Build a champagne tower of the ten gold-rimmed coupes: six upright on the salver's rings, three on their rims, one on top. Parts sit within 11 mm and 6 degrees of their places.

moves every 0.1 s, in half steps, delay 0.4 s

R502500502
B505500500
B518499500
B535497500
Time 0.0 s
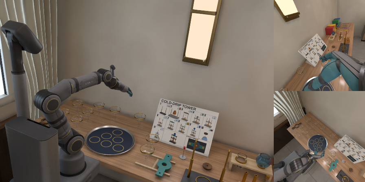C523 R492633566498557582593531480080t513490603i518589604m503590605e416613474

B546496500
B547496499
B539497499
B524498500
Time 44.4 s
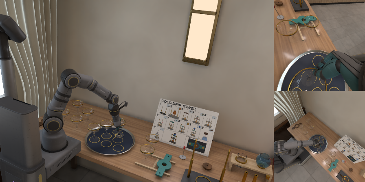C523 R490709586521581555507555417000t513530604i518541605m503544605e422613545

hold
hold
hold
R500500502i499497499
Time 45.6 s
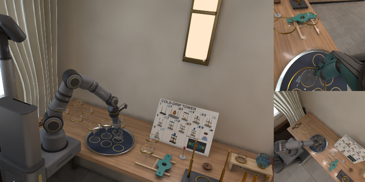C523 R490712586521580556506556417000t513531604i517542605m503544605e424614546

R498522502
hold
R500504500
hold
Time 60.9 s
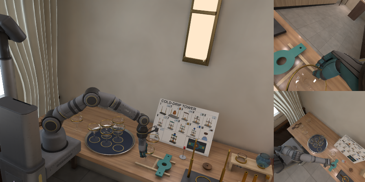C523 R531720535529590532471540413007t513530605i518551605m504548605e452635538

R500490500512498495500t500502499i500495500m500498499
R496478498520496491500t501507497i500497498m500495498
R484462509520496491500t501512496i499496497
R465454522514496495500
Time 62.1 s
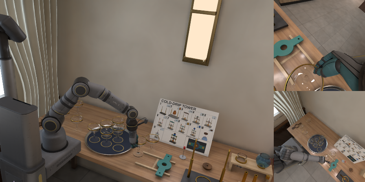C523 R515710545531583546479553418000t513535605i518546605m504545606e438621537

R436520543502496502500
R457516528
R479508515502498500500
hold
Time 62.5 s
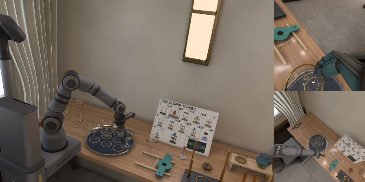C523 R498709557529582549483555418000t513535605i518546605m504545606e424613539

hold
hold
R494504506498500502500
R489510513496500502500
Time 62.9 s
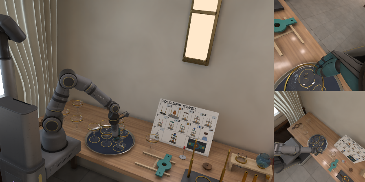C523 R490712562528582550484556419000t513535605i518546605m504545606e420612540

R485520519492500504500e514506503
R485528521492500504500
R491528514494500502500
R494522508
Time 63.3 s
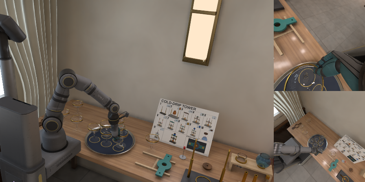C523 R490712562527582550484555418000t513535605i518546605m504545606e420612540

R498512502
hold
hold
hold
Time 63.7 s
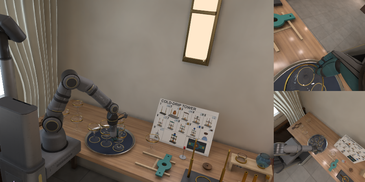C523 R487717565526585547483552416000t513535605i518546605m504545606e423613541

R500500502t501509497i499495498m500495498
Rt500503499i500498499m500498499
R500500500500502500500t500499500i500501500m500501500
Rt500499500i500501500m500502500
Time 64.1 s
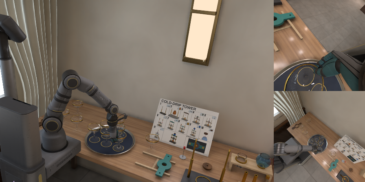C523 R487718565526585547483551416000t513535605i518546605m504545606e424613542

Rt500498500i500502500m500502500
R500500502500502500500t500498500i500502500m500503500
Rt500494500i500505500m500506500
R500498502500502500500t500490499i500509500m500509499
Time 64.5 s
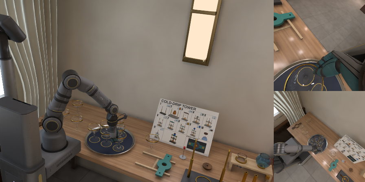C523 R487718565526585546483551416001t513533605i518547605m504546606e424613542

R500488498m500507499
R500474494i500504500
R502454490i499500500
R510440490i500499500
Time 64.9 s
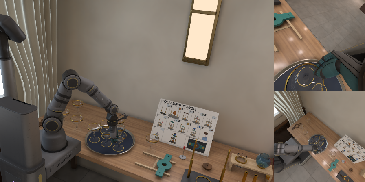C523 R487718565527585546482552416008t513530605i518551605m504551606e424613542

R540442492496500500500
R574456495494500498500
R606476499492500498500
R622490502490500498500
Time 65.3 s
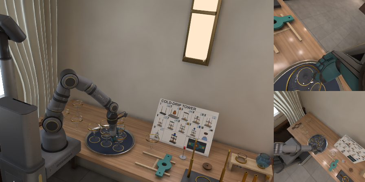C523 R487713564527585546481552416021t513523604i517557605m504556605e421612541

R628502502490502496500
R628510502488502497500
R628514500488502495500e595576518
R628516500490500494500
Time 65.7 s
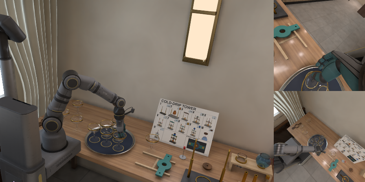C523 R500706563527586543482549415021t513523604i518556605m504556605e424613541

R620514498492502494500
R606510499494500496500
R580506500494500496500
R554502502
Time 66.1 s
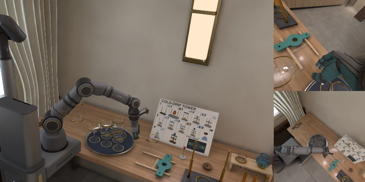C523 R523707563529589537482543411021t513523604i518556605m504556605e441624545

R528500501
hold
hold
hold
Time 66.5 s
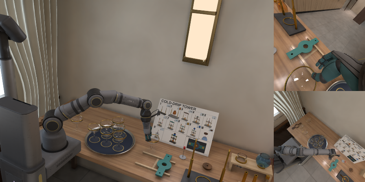C523 R540709563530590533482539410021t513523604i518556605m504556605e454640548

R500510498
R500524496
R500544500
R500556506
R500550510
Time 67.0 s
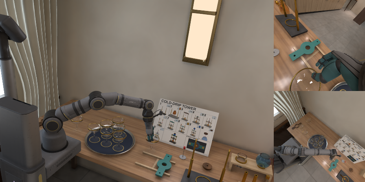C523 R542709563531589533482539410021t513523604i518556605m504556605e456645549

R500536510500500498500
R500520506
hold
hold
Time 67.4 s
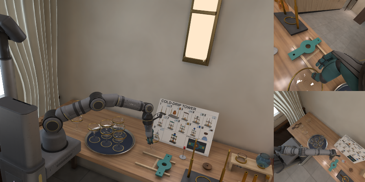C523 R542715563531589533482539410021t513523604i518556605m504556605e457646549

hold
Rt500501500i500497500m500497500
Rt500504500i500495500m500495500
R500498500502500500500i500495500
